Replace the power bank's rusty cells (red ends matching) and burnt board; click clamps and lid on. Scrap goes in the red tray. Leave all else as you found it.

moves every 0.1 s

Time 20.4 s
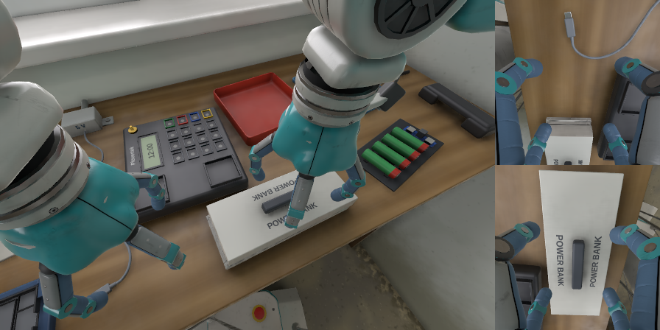C553 R516558288500600500470500405091t500445624i548500623m500549623r450500624e588501298 L468558269500600500405500532093t500554623i552500623m500448623r449500623e396512266 E493553

R488496493t500507500i488500500m500489500r511500500 Lt500502500i497500500m500503500r504500500
R488496493t500508500i488500500m500488500r511500500 Lt500500501i490500500m500509500r509500500
R488497493t500509500i488500500m500488500r512500500 Lt500497500i499500500m500501500r501500500
R491497494t500509500i488500500m500488500r512500500 Lt500496500i497500500m500503500r502500500
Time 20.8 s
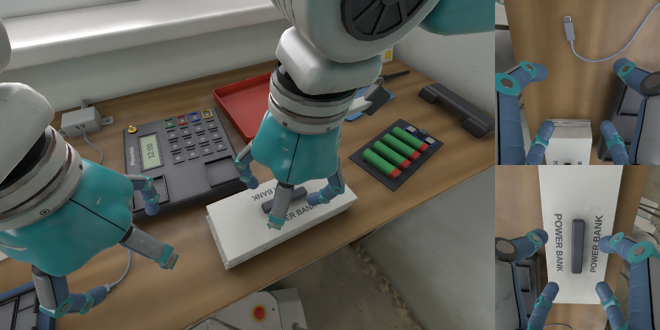C554 R511557285500600500470500405068t500455624i535500623m500536624r463500624e583502298 L467558269500600500405500532086t500552624i547500623m500453623r454500623e395512266 E493553

R494497496t500509500i488500500m500487500r513500500 Lt500496499i503500500m500497500r496500500
R497498498t500512500i495500500m500489500r512500500
Rt500513500i494500500m500494500r506500500 Lt500499500
Rt500513500m500496500r505500500
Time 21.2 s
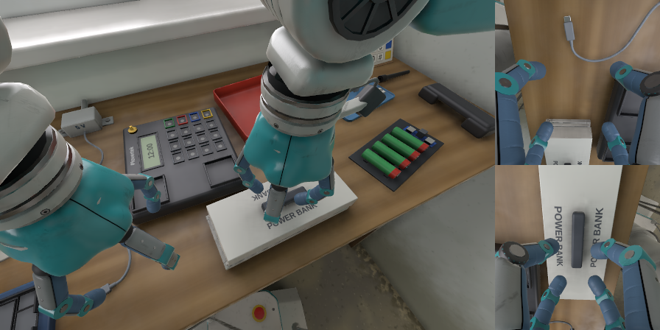C554 R509557285500600500470500405043t500469624i526500623m500525624r474500624e581503299 L467558269500600500405500532086t500550623i549500623m500451623r451500623e395512266 E493553

Rt500503498i494500498m500494498r506500498
Rt500504498i491500497m500491497r509500497
R501500500500501500500t500503499i498500499m500498499r503500499
R503502501t500510498i491500497m500491497r509500497
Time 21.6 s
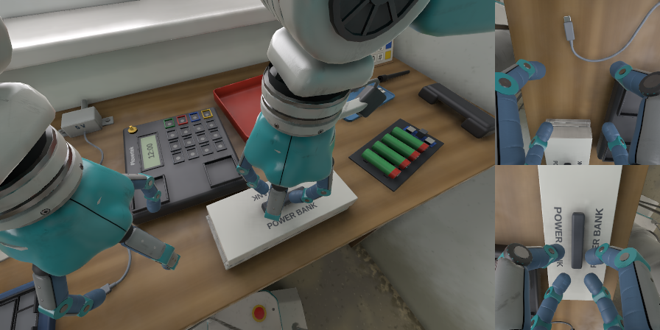C554 R510557285500600500469500405031t500475622i520500621m500519622r481500622e581503298 L467558269500600500405500532086t500550623i549500623m500451623r451500623e395512266 E493553

R506506502500502500500t500519492i479500488m500479488r521500488
R508510503500502500500t500500502i504500502m500505502r495500502
R507511503501502500500t500494503i510500504
R504510502t500490505
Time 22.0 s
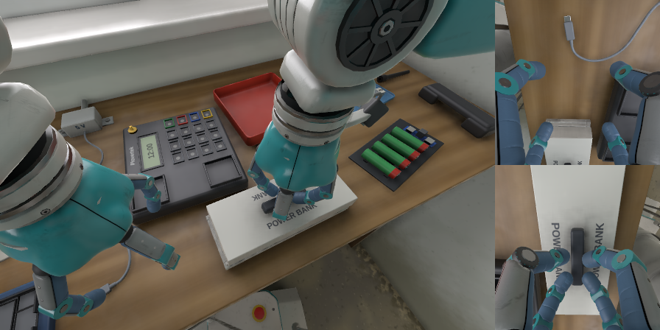C554 R512561286500600500467500406022t500480622i516500621m500516621r484500621e584504297 L467558269500600500405500532086t500550623i549500623m500451623r451500623e395512266 E493553

R502507500r492500502
hold
R500500499m500501500
Rt500502500i499500500m500498500r502500500
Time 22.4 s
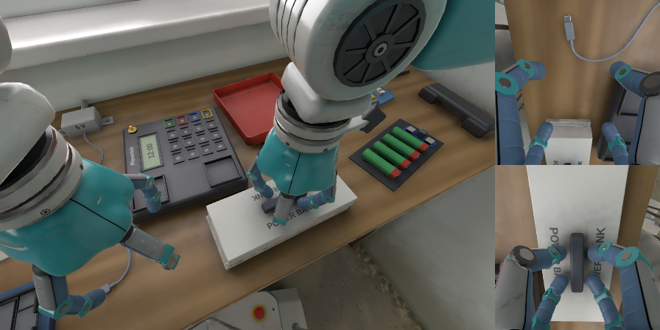C554 R513563286500600500467500406034t500476623i523500623m500524623r476500623e584505297 L467558269500600500405500532086t500550623i549500623m500451623r451500623e395512266 E493553

Rt500511500i490500500m500489500r510500500
Rt500506498i493500498m500492497r507500498
Rt500502500i499500500m500498500r501500500
Rt500502499i498500499m500497499r502500499
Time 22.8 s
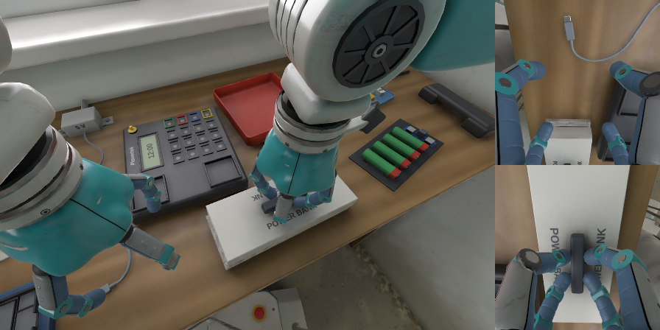C554 R513563286500600500467500406023t500482623i519500623m500518623r481500623e584505296 L467558269500600500405500532086t500550623i549500623m500451623r451500623e395512266 E493553

Rt500515493i481500490m500480490r520500490
Rt500526484i466500476m500465475r535500476
Rt500530477i461500466m500460464r539500466
Rt500528478i462500467m500461465
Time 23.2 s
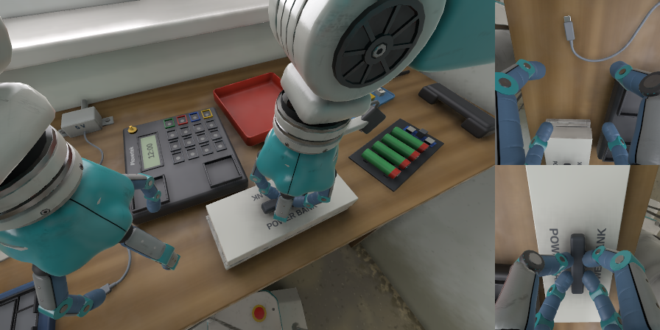C554 R513563286500600500467500406016t500486622i516500622m500515622r485500622e584505296 L467558269500600500405500532086t500550623i549500623m500451623r451500623e395512266 E493553

Rt500527479
Rt500527480
hold
hold
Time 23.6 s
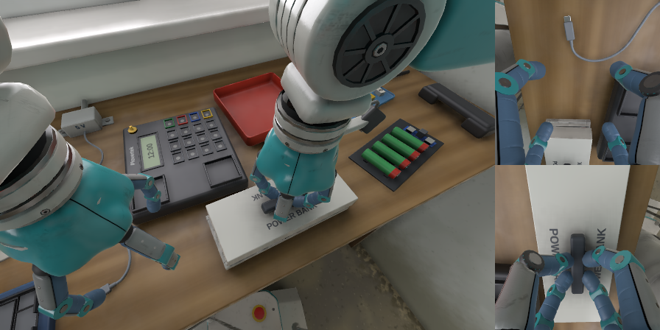C554 R513563286500600500467500406016t500486621i516500622m500515622r485500622e584505296 L467558269500600500405500532086t500550623i549500623m500451623r451500623e395512266 E493553

R500497500
R500494500
R500488500
R500483500
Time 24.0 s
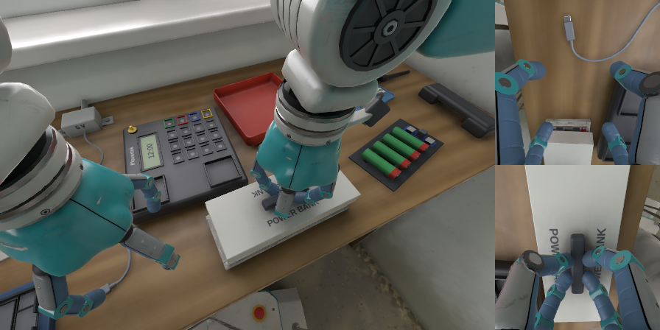C554 R513560287500600501467501406016t500486621i516500622m500515622r485500622e584504297 L467558269500600500405500532086t500550623i549500623m500451623r451500623e395512266 E493553

R501479503
R504477508
R509481521500500499500
R515487534500499499500
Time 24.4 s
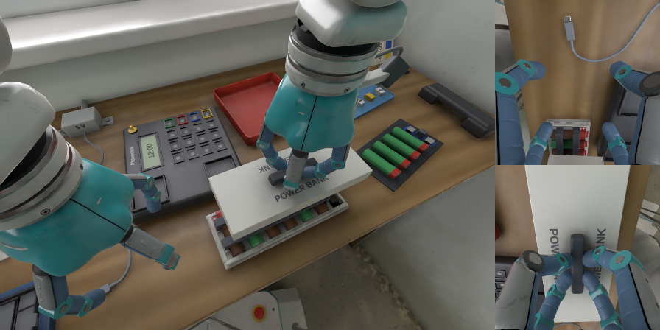C553 R515553291500600501467501406015t500486621i516500622m500515622r485500622e586498300 L467558269500600500405500532086t500550623i549500623m500451623r451500623e395512266 E493553

R519493544500498499500
R520498548
R520506547501499499500
R518513542501499499500
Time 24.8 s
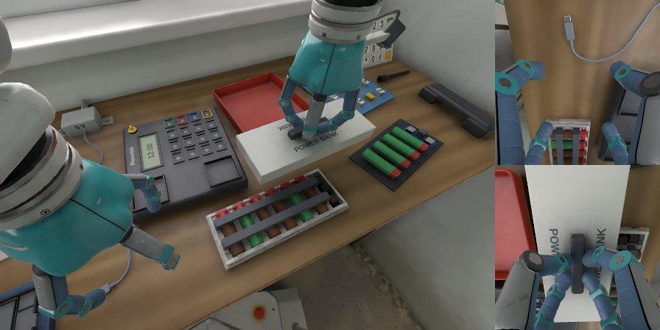C554 R524553313502600501469501405015t500486621i516500622m500515622r485500622e593492301 L467558269500600500405500532086t500550623i549500623m500451623r451500623e395512266 E493553

R514521530501499499500
R509525518500499499500
R504523508
R501518502
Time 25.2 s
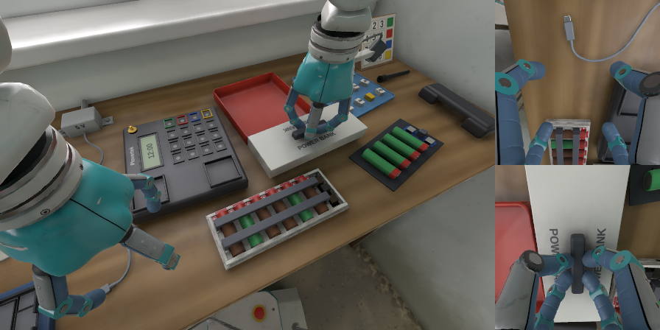C554 R527564320503600500470501405015t500486621i516500622m500515622r485500622e594494300 L467558269500600500405500532086t500550623i549500623m500451623r451500623e395512266 E493553

R500511499501500500500
R500505499
hold
R500500499
hold
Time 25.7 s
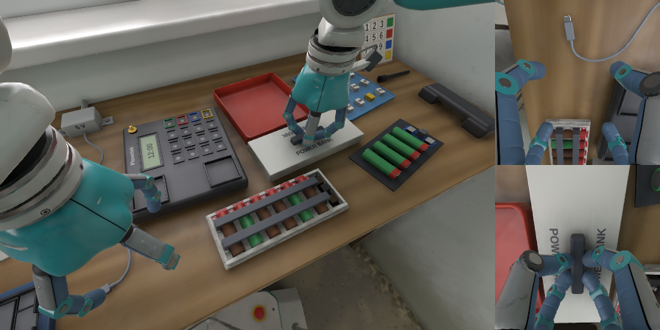C554 R527566320502600501470502405016t500486621i516500622m500515622r485500622e593496299 L467558269500600500405500532086t500550623i549500623m500451623r451500623e395512266 E493553

R500499499
Rt500521487i469501477m500468475r531501477 L501498500
Rt500508496i488500494m500487493r512500494 L504497501
Rt500499500i501500500m500501500r499500500 L508497502
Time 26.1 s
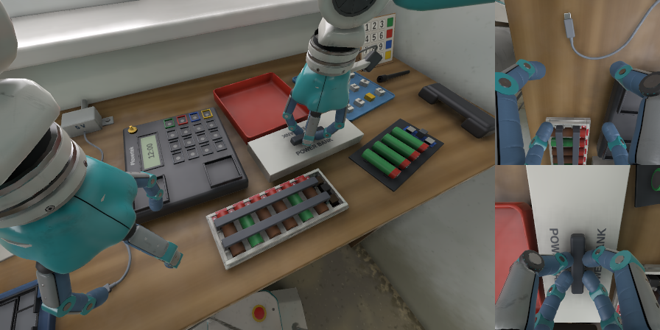C554 R527566320502600501470502405016t500486622i516500622m500515622r485500622e593496299 L468558269500600500405500532086t500550623i549500623m500451623r451500623e396512266 E493553

Rt500498500i502500500m500502500r498500500 L513496504
Rt500497499i503500500m500503500r497500500 L518495506
Rt500497500i504500500m500504500r496500500 L522495507
R500497499t500492500i508500500m500509500r492500500 L523496507500501500500
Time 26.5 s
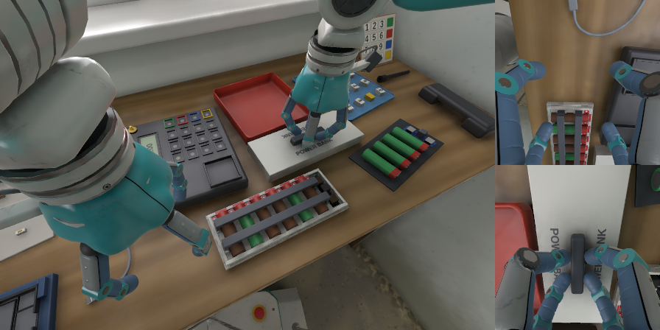C554 R527566320503600501470502405023t500482622i519500622m500518623r481500622e593496299 L475556271500600500405500532086t500550623i549500623m500451623r451500623e404513270 E493553

R500491499t500491501i509500501m500509500r491500501 L523498507
R499484497t500494501i505500501m500506500r495500501 L523499507
R496479489m500502501 L523499507
R493478479500501501500t500503501i497500501m500497501r503500501 L522501507
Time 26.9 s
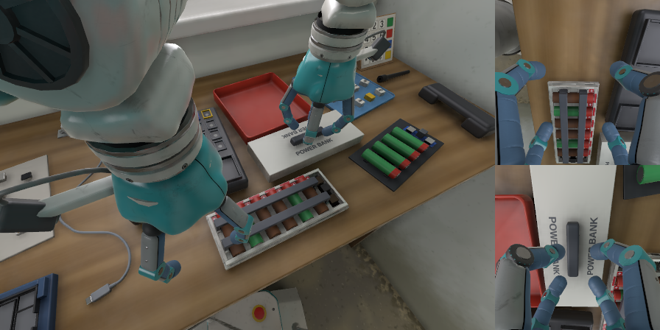C554 R526560317502600501470502405039t500474623i526500623m500526623r474500623e594494300 L486556275500600500405500532086t500550623i549500623m500451623r451500623e414514273 E493553

R489483467499502501500t500504500i496500500m500496500r504500500 L519506506501501500500
R486490457499502501500t500505500i495500500m500495500r505500500 L517511505
R484501454t500504499i495500498m500494498r505500498 L516514505500501500500
R485510458500502501500t500502500i498500500m500498500r502500500 L514515504
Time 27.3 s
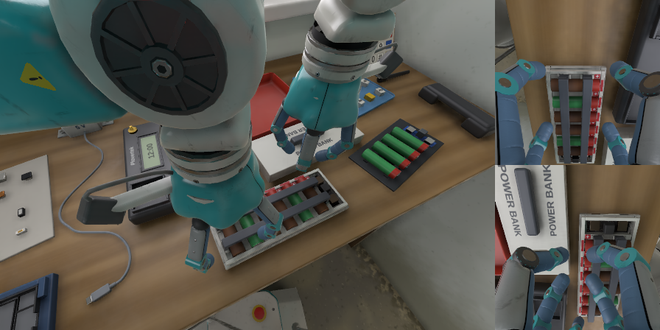C554 R520558300501600501467501405028t500479623i521500622m500520623r480500623e592497299 L494562278500600500406500534086t500550623i549500623m500451623r451500623e421515274 E493553

R490512469t500503499i495500498m500495498r505500498e491520492 L510511503
R494511479t500500501i500500501m500501501r499500501 L507508501
R497506490
Rm500502501r498500501 L501500500
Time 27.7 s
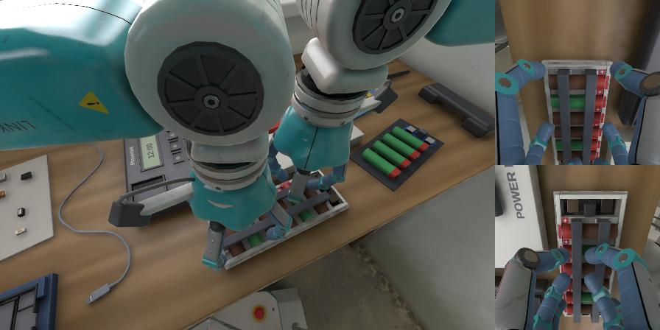C554 R517562293501600501466501406027t500480624i520500623m500520623r480500623e589503297 L496565278500600500406500534086t500550623i549500623m500451623r451500623e424516274 E493553

Rt500499500
R500499499
L501499499
R499502499 L501502499
R499506499 L501505499
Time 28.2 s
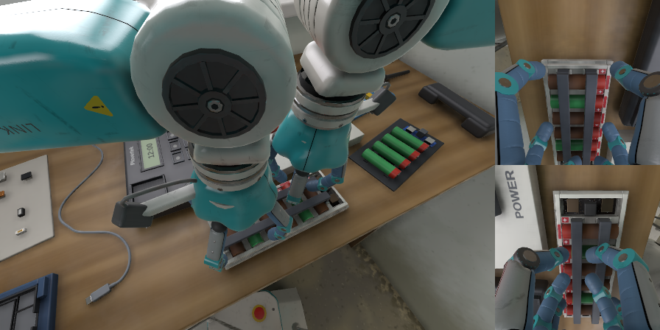C554 R517563292501600501466501406028t500479623i520500623m500521623r480500623e589503296 L497566278500600500406500534086t500550623i549500623m500451623r451500623e424516274 E493553

R499510499 L500507499500501500500
R499512499 L500509499
R499509499 L500510499
R500505499t500505500i496500500m500496500r504500500 L500509499
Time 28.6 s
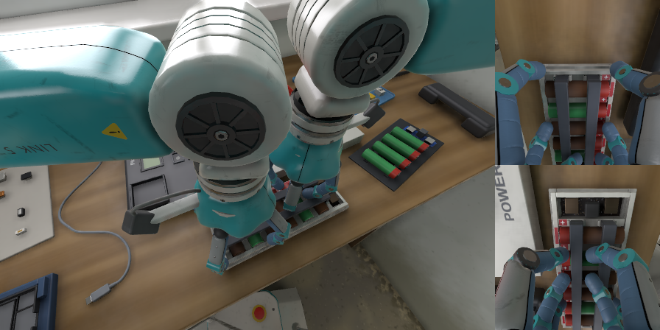C554 R517567292501600501466501406028t500479623i520500623m500521623r480500623e588505295 L497570278500600500406500535086t500550623i549500623m500451623r451500623e424517272 E493553

Ri495500500m500495500r505500500 L500507499e500500500
Rt500506500i495500500m500495500 L500507499
Rt500500499i494500500m500495500r501500500 L500507499m500499501
Ri494500500m500495500 Lr500500501
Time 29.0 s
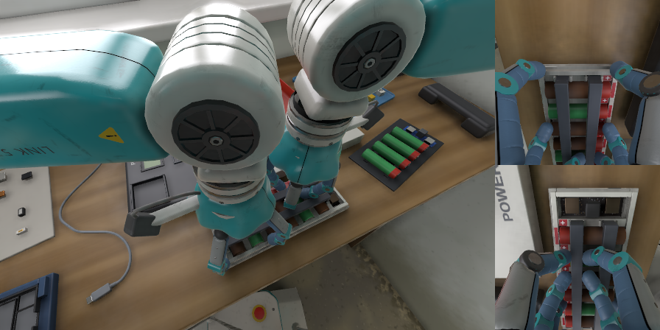C553 R517568292501600501466501406020t500482624i515500624m500516623r482500624e588505295 L497570278502600500406502535085t500550623i549500623m500451622r450500622e424517273 E493553

Ri499500500m500495500
Rt500517492i480500488m500481488r522500488 Lm500498502
Rt500528483i467500473m500468474r536500473
Rt500529481i465500469m500466470r538500469
Rt500529478i463500465m500464466r539500465 Lr500500501
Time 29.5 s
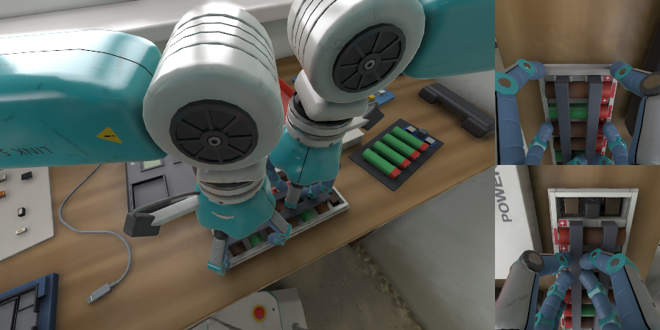C553 R517568292501600501466501406012t500486622i512500622m500511622r486500622e588505295 L497570278502600500406502535085t500550623i549500623m500451623r450500623e424517273 E493553

Rt500526482i467500472m500468472r535500472 Lm500497502
R500497500 Li501500500
R500495500 Lr500500501
R500493500
R500493500t500528479i464499467m500465467r538499467 Lm500496502r500500501
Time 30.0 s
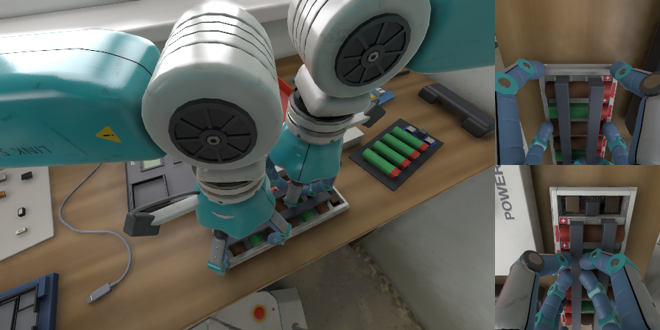C553 R517566292501600501466501406012t500486622i512500622m500511622r486500622e588505296 L497570278503600500406502535085t500550623i550500623m500451623r450500623e424517273 E493553

R501495500t500525483i467499473m500468473r534499472
R501495500i467499473r534499472
R500494500i467499473r534499472
R500495500 Lm500495501
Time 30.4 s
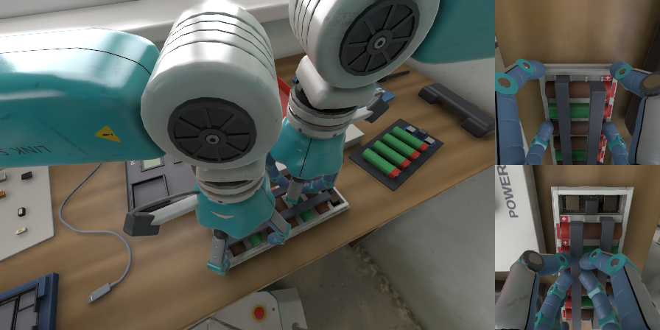C553 R517565292501600501466501406012t500486622i512500622m500511622r486500622e588504296 L497570278503600500406502535085t500550623i550500623m500452623r450500623e424517273 E493553

Li499500500
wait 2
Lm500494501
hold
R501499501i467499473m499468473r535499472
Ri467499473m499468473r535499472 Lm500494500
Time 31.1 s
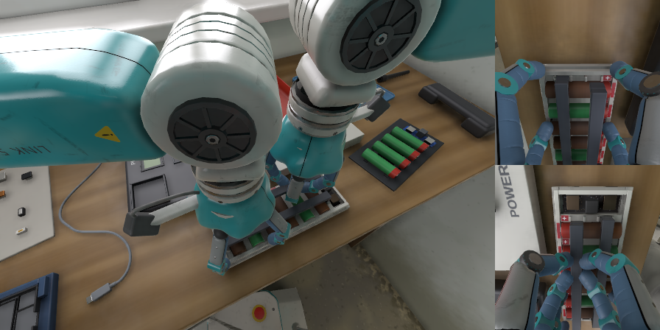C553 R517564292501600501466501406012t500486622i512500622m500511622r486500622e589504296 L497570278503600500406502535085t500550623i550500623m500451623r450500623e423517273 E493553

Ri467499473m499468473r535499472 Lm500493500
Ri467499473m499468473r535499472
Ri467499473m499468473r535499472
R501499500i468499473m499468473r535499472
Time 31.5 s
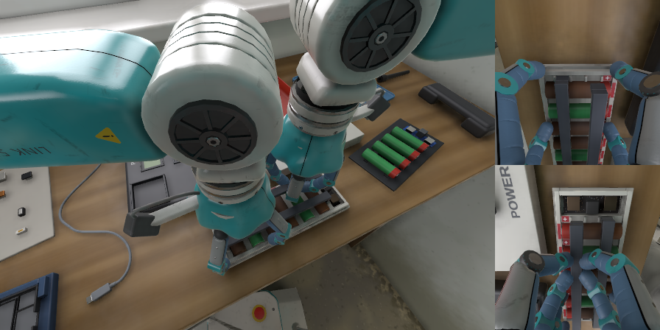C553 R517564292501600501466501406012t500486622i512500622m500511622r486500622e589504296 L497570278502600501406502535085t500550623i550500623m500451623r450500623e424517273 E493553

R503496500i468498473m499468473r535498472
R508492502i468498473m499468473r535498472 Lm500493501
R519489505i468498473m499468473r535498472
R531487508i468498473m499468473r535498472 Lm500492501
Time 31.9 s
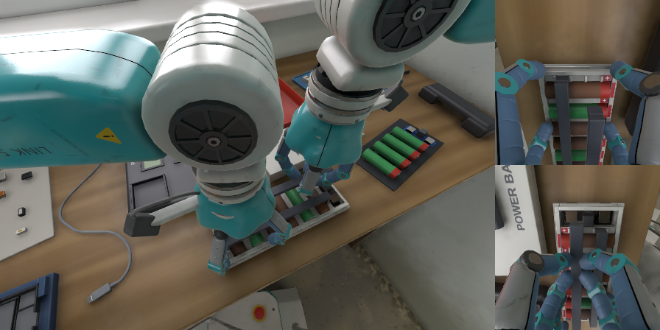C553 R523561294501600501466501406012t500486622i512500622m500511622r486500622e593502296 L497570278502600501406502535086t500550623i550500623m500451623r450500623e424517273 E493553

R543488513i468498473m499468473r535498472
R548489519i468498473m499468473r535498472 Lr499500500
R541489525i468498473m499468473r535498472 Lr499500500
R529487532499499500500i468498473m499468473r535498472 Lr499500500
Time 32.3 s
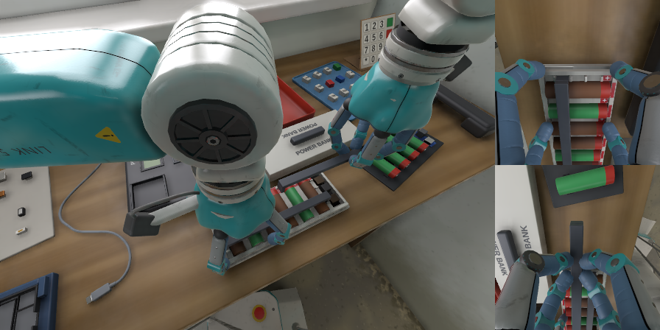C553 R540558300500600501467501406012t500486622i512500622m500511622r486500622e609494291 L497571276502600501406502534086t500550623i550500623m500451623r450500623e423518269 E493553

R510487542i468498473m499468473r535498472 Lr499500500
R494491549500498500500i468498473m499468473r535498472 Lm500491501r500500501
R485500552i468498473m499468473r535498472 Lr500500501
R485508549500498500500i468498473m499468473r535498472 Lr500500501
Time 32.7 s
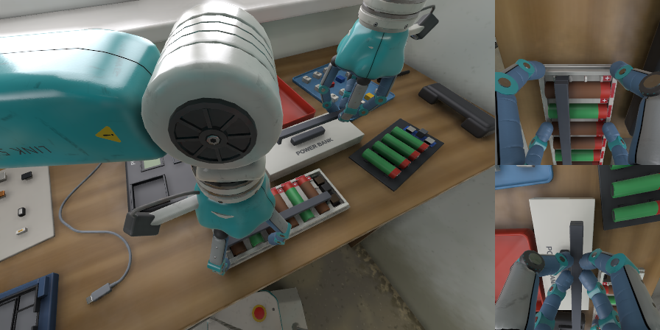C553 R538555323500600500469500405012t500486622i512500622m500511622r486500622e606488297 L497570278503600500406502535086t500550623i550500623m500451623r450500623e424517273 E493553

R488512537t500527481i466498470m499466470r536498469 Lr500500501
R493512524501499500500t500530477i463498465m499463464r539498463 Lr501500500
R497507512t500529478i463498466m499464465r539498464 Lr500500499
Rt500525483i468498474m498468473r535498472 Lr500500499
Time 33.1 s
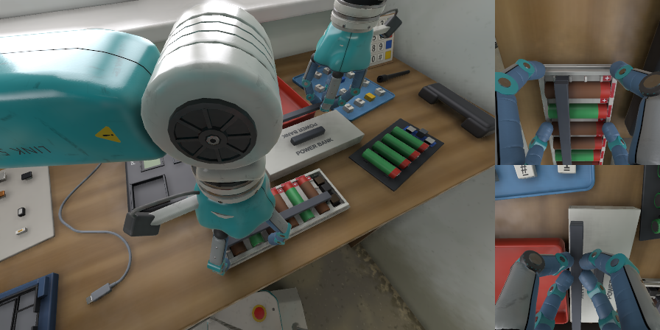C553 R535559333500600500470500405012t500486622i511500622m500511622r486500622e598490300 L497570278503600500406502535086t500550623i550500623m500451623r450500623e424517273 E493553

Ri468498474m498468473r535498472 Lm500490501r500500501
Ri468498473m498468473r535498471 Lr500500501
R501500499i468498474m498469474r534498472
R501504499t500524484i470497476m498470476r533497474 Lm500490500
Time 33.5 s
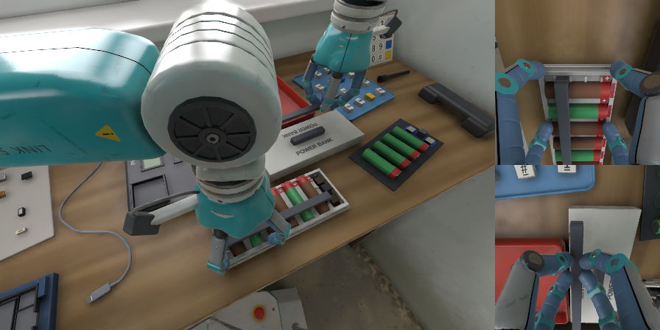C553 R535559332500600500470500405012t500486622i512500622m500511622r486500622e598490300 L497570278503600500406502535086t500550623i549500623m500451623r450500623e423517273 E493553

R501507499500501500500t500523485i471497477m498471477r532497475
R501510499i471497478m498472478r532497476
R501512499501501500500t499522486i472497479m498472479r531497477
R501510500i472497479m498472479r531497477
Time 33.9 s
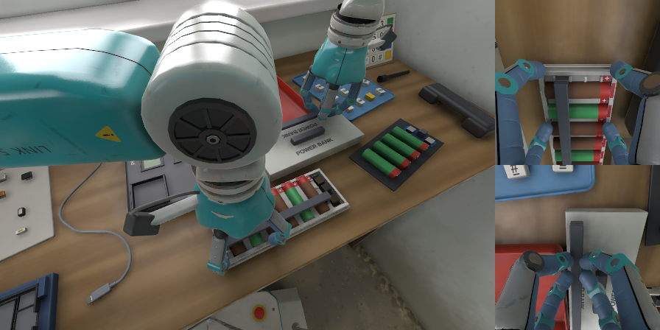C553 R535564332501600501469501405013t500486622i512500622m500512622r486500622e597492299 L497570278503600500406502535086t500550623i550500623m500450623r450500623e424517273 E493553

R501505500i472497479m498473479r531497477
R501501500i473497480m498473479r531497477
Ri473497480m498473479r530497477
Ri473497480m498473479r530497477
Ri473497480m498473479r530497477
Rt500517490i479498486m498479485r524498484
Rt500506497i492499496m499492496r509499496
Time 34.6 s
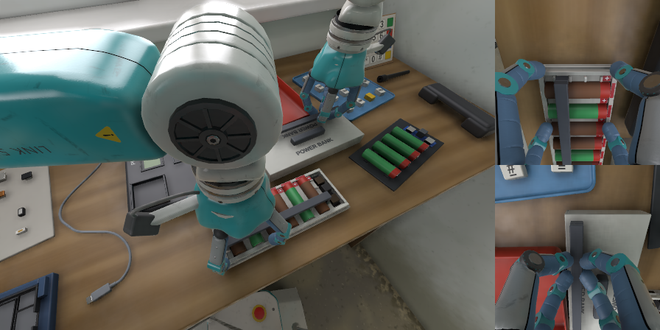C553 R535565332500600501469501405014t500485622i512500622m500512622r485500622e597493299 L497570278503600500406502535086t500550623i550500623m500450623r450500623e424517273 E493553

Rt500499500i501500500m500501500r499500500
Rt500498500i502500500m500502500r498500500
Rt500497500i503500500m500503500r498500500 Lr500500501
Rt500497500i503500500m500503500r497500500
Rt500492500i510500500m500509500r493500500
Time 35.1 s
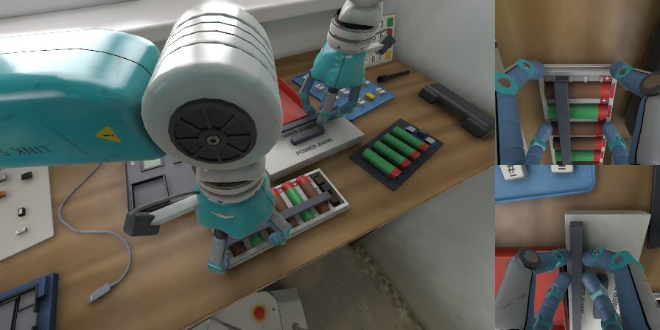C553 R535565332500600501469501405022t500481623i516500622m500516622r481500623e597493299 L497570278502600501406502535087t500550623i550500623m500450623r450500623e424517273 E493553

Rt500492500i511500500m500511500r492500500 Lm500491501
Rt500496500i508500500m500508500r495500500
Ri503500501m500504501
Rm500501501
